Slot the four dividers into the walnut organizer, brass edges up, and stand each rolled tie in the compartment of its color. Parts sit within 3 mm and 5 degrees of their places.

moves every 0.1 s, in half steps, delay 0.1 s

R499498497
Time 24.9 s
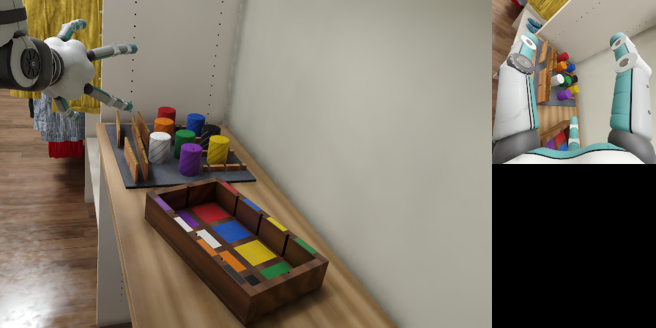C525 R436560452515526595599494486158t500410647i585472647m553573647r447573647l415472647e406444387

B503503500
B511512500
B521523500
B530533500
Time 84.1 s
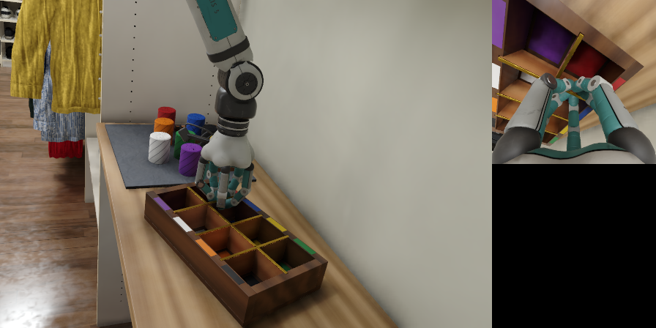C525 R505613440500600495596501526008t500488644i507497642m509507643r492510644l487498644e447468429

hold
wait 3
R498500499
hold
hold
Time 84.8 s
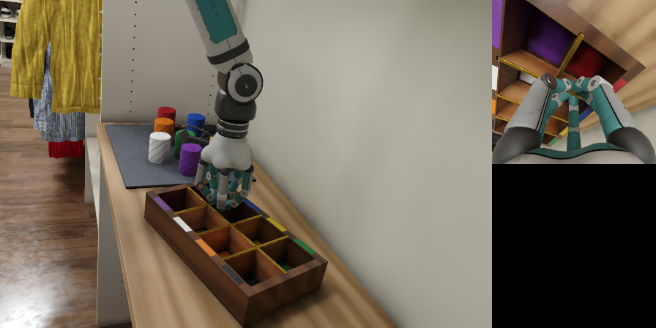C525 R505613440500600495596501526008t500488644i507497642m509507643r492510644l487498644e447468429

Rt500508495i491504494m490491492r509489491l515503491
Rt500506496i494503496m492493494r507491493l512502493
Rt500505498i496503498m493495496r506493495l510501495
Rt500504498i497502498m494496497r505494496l508501496
R498500499500498500500i497502498m494497497r505495496
R498500499500494500500t500503499i499502499m495498498r504496497l506500497
R498500499500492500500t500502499i500501499m496499498r503497497l505500497
R498500499500492500500t500500499i502501501m498501500r502498499l503499499
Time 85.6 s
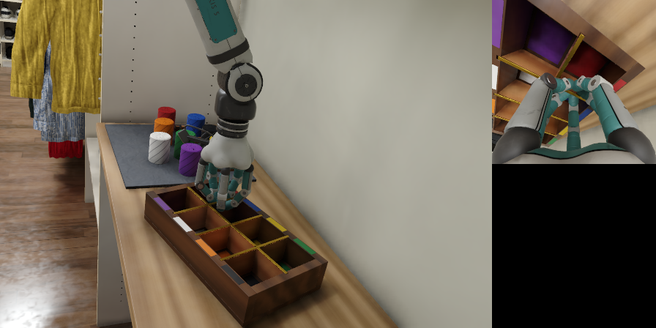C525 R505613440500600495596501529010t500487645i508496643m509508644r491510645l486497645e447468429

R496500498500492500500t500497501i506499502m500504501r500502500l500498500
R496496498500494500500t500492502i512497504m504509503r497507502l494496502
R496494498500496500500t500489502i513497503m505511502r495509502l491495502
R496490498t500490501m506510501r495509501l491495501
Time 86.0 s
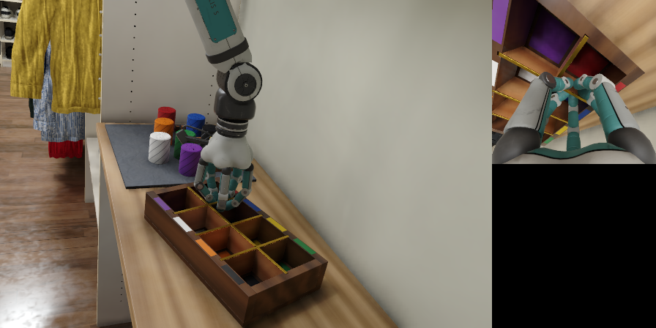C525 R505613441500600495594501533016t500484645i513495645m510512645r489512645l484496646e446468429

R498488499t500492501m506510501r497505500l495498500
R496492498t500493502m505508502r499501500l499500500
Rm502504501
hold
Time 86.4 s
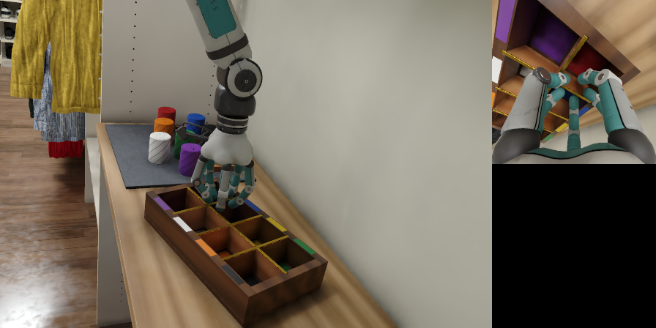C525 R505611441500600495594501534033t500476646i523493646m515521646r485520646l476492647e446466429

Rm501502501
R497498497m500501501
R497486497t500496502m500501502
R497474501t500493502i503499500m502503501r499502500l497499500
R493460512502502496500t500489502i506498500m503504500r497505500l494498500
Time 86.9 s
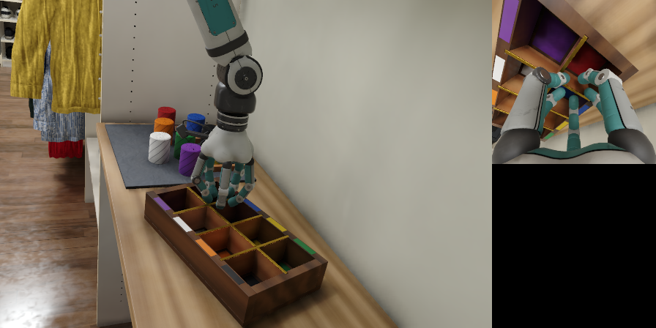C525 R505609441500600495594501534036t500474647i523493647m516522647r485519646l477493647e445466429

R485452531504504491500t500492500i509497500m504505499r495508500l491497500
R473456560508508480500t500493499i511496500m505507499r493509500l489496500
R464468587513512473500t500493499i511496500m506508500r493510500l489496500
R457478604518516473500t500494499i509497500m505507500l491497500
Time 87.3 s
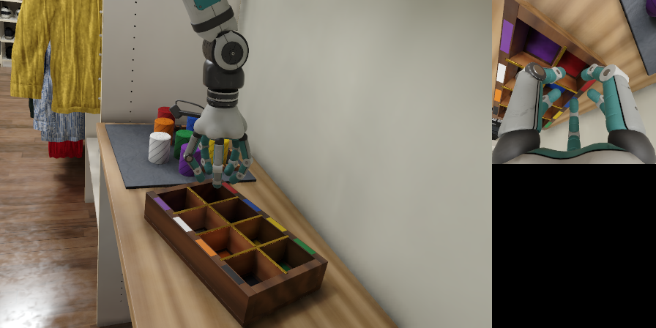C525 R501601451511599499595490530054t500464647i532490646m520528647r480527646l467489647e438458431

R457486610520516478500r497505500
R456492612519518491500m502502500
R457496610517518501500
R459498611514518508500
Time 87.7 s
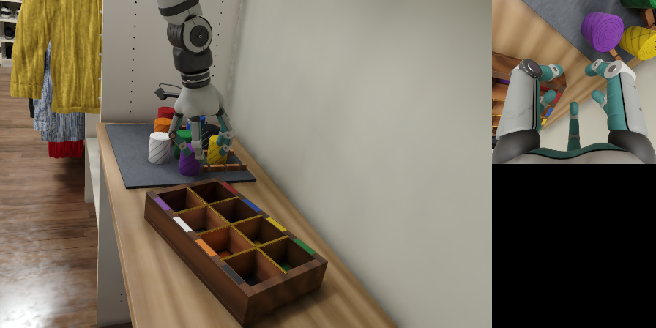C525 R492598475524597509596475515066t500459646i539487646m524533647r476533646l461487647e428453440

R458500612507518514500
R458502612497516523500
R460504607491514527500
R467508590489512526500
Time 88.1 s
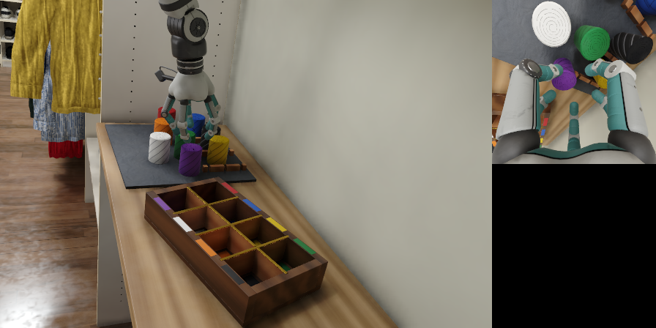C525 R482599503511599507599489500067t500459646i540487646m524533647r476534646l460487647e426459455

R476510570490508520500
R484510543493504512500
R489508521495502507500
R495504507
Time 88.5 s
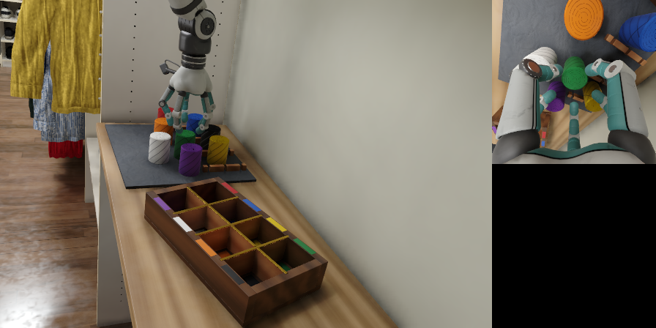C525 R478602514500600500600500496067t500459646i540487646m524533647r476534646l460487647e427466463

R498500499
hold
hold
hold
hold
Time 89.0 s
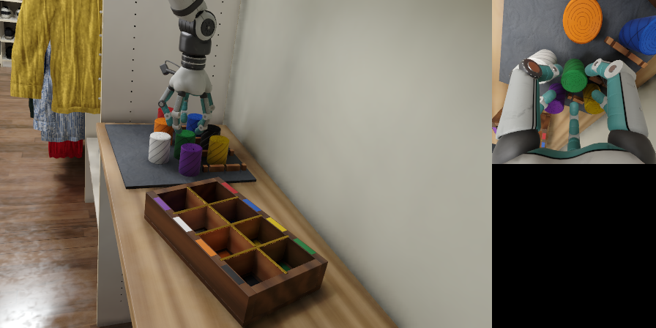C525 R478602514500600500600500496067t500459646i540487646m524533647r476534646l460487647e427467463

R499504497
R501512498
R501522498
R499528497t500501500i499500500m499498500r501499500l502501500
R499524497t500505500i495501500m497496500r502496500l505502500
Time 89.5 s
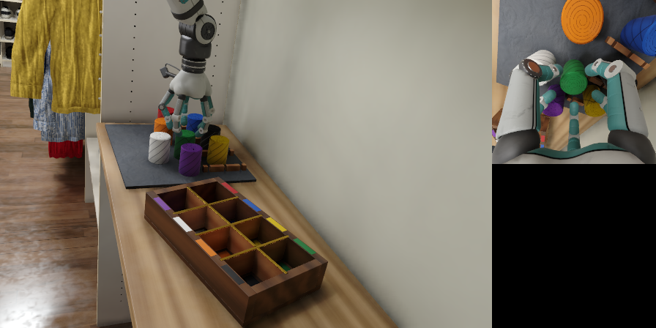C525 R478606514500600500600500496067t500459646i540487646m524533647r476534646l460487647e428470465

R499514497m497496500
Rt500505500i496502500m497496500r503496500l505502500
R499500497t500502499i497501499m498497499l503501499
Rt500505499i493503498m495493498r505494498l508502498
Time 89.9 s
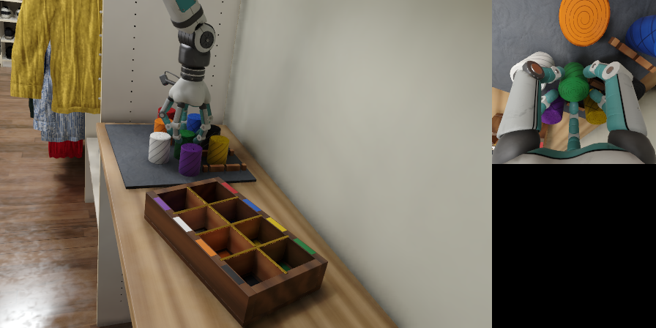C525 R478609514500600500600500496056t500464646i535489646m521529647r478530646l466489647e429471465

Rt500502500i498501500m498498500r501498500l503501500
Rt500503501i497501501m498497501r502497501l503501501
Rt500498501i502499501m501502501r501498501l498499501
Rr502497500
Rt500502499i499500499m499498499r501499499l502501499
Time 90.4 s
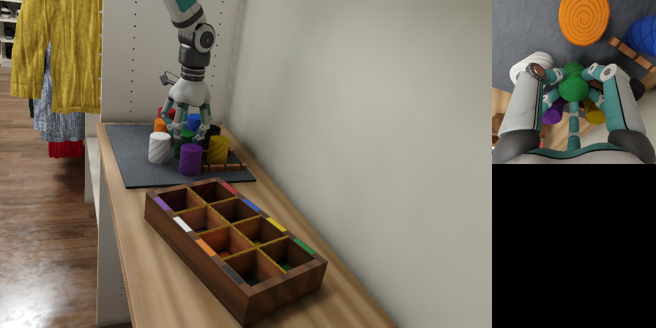C525 R478609514500600500600500496050t500466647i532490647m519527647r481526647l468489647e429471465

Rt500506498i493502498m495493497r504495497l508503497
Rt500509497i488504496m492489496r506492496l512504496
Rt500510497i487504496m492489495r507490495l513504495
Rt500509497
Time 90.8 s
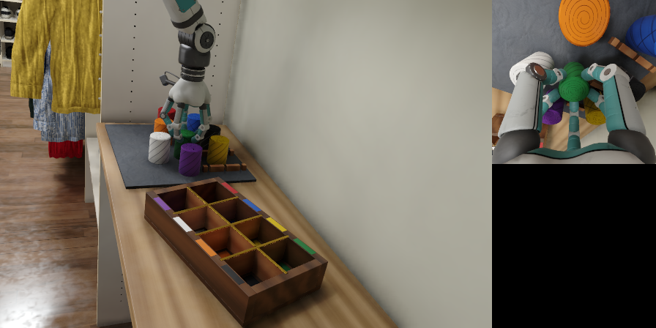C525 R478609514500600500600500496046t500468646i530490646m518524646r482525646l471491646e429471465

hold
Rr507490496l510503496
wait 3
R499496497
hold
R499496497
hold
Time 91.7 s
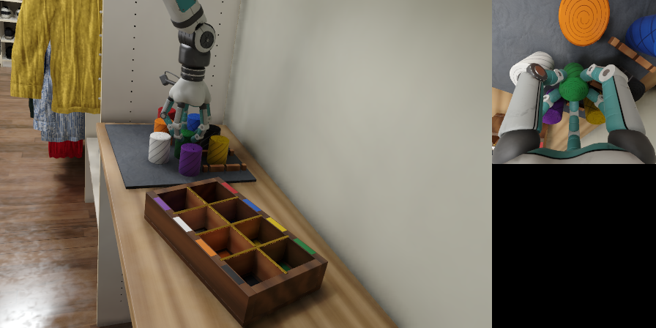C525 R478609514500600500600500496043t500469646i529490646m517524646r483523646l472491646e429471465

hold
R499484497
R499466497i490504496m493492496r505492496
R501440492
R505420483
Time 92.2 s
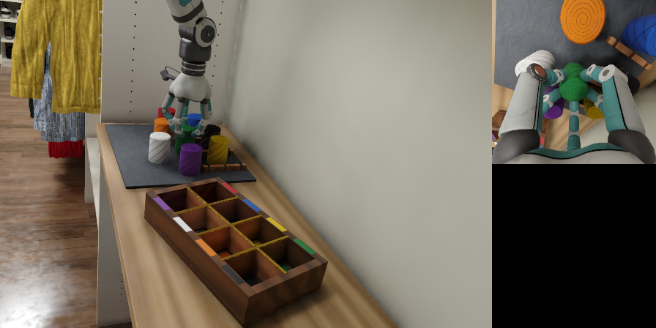C525 R478602514500600500600500496043t500469646i529490646m517524646r483523645l472491646e427467463

R517410459
R531414435
R545432412
R551452398
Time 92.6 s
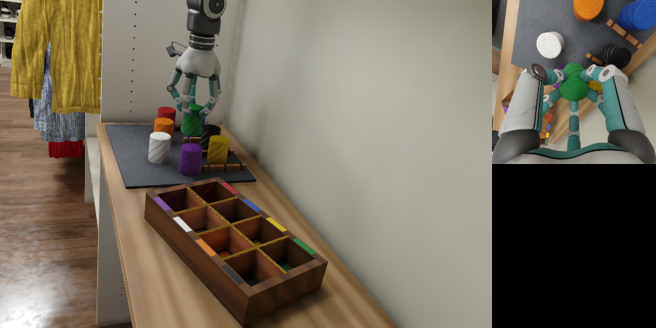C525 R485585501500600500600500496043t500469646i529491646m517524646r483523645l472491646e425456452

R556470391
R556480389
R555488387
R556494385
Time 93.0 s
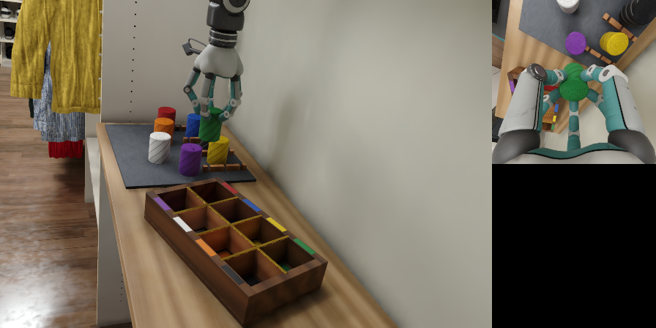C525 R497580478500600500600500496043t500469646i529491646m517524646r483523645l472491646e428452440

R556498385
R557498387
R557498387
R557498387
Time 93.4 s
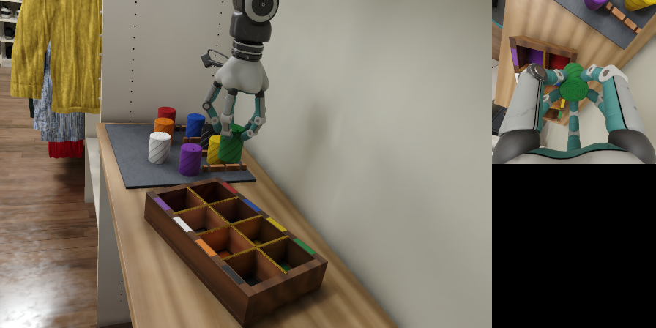C525 R509580456500600500600500496043t500469646i529491646m517524646r483523645l472491646e432453432

R555500387
R555500387
R557504387
R557508387
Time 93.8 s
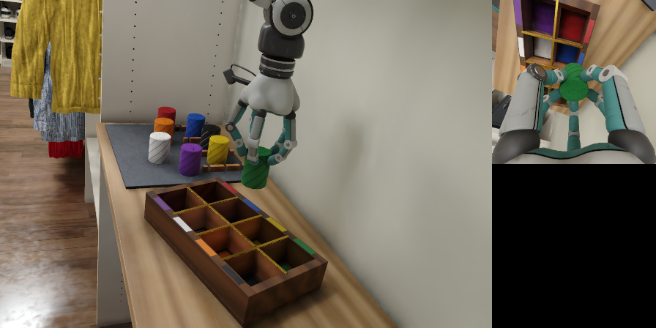C525 R521580432500600500600500496043t500469646i529491646m517524646r483523645l472491646e439457422

R554518390
R552526396
R541536417
R528540442
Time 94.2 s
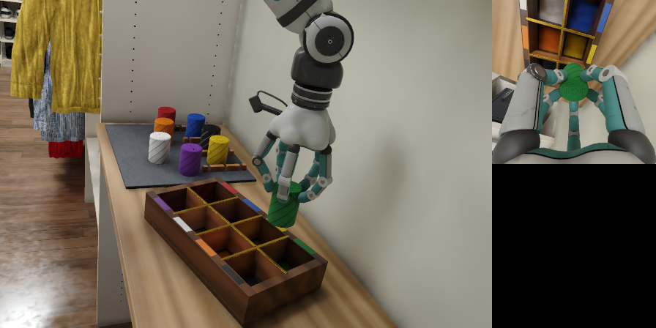C525 R534587407499600501600501496043t500469646i529491646m517524646r483523645l472491646e449468409

R513534469m494491496r506493497l509504497
R505524489
R501510498
hold
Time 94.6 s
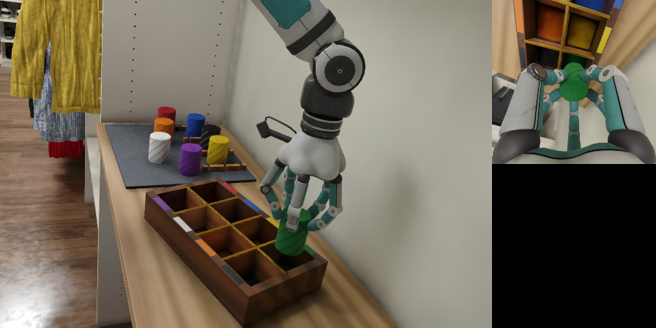C525 R536593402500600500600500496044t500469646i529491646m517524646r483524646l472491646e452473407

hold
hold
hold
R497498501
hold
R497498501
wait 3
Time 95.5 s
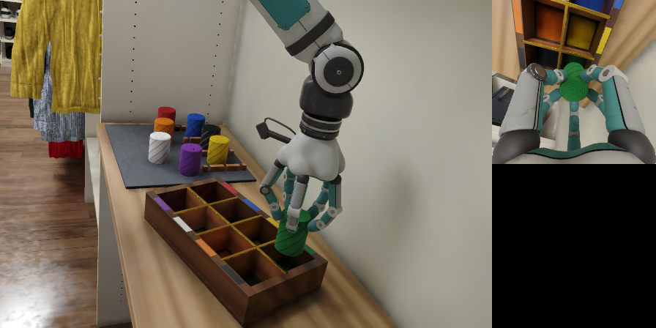C525 R536593403500600500600500496044t500469646i529491646m517524646r483524646l472491646e452473407

R496506498
R496518498
R498532499
R498542499
R498548499
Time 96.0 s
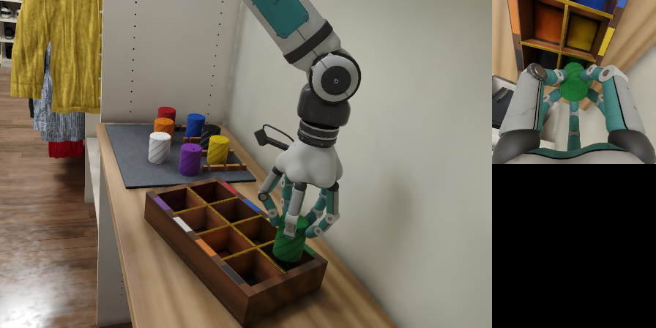C525 R536598403500600500600500496044t500469646i529491646m517524646r483524646l472491646e454477407

R498546499
R498536499
R498522499
R497508501i490504495m493492496r505491496l510503496
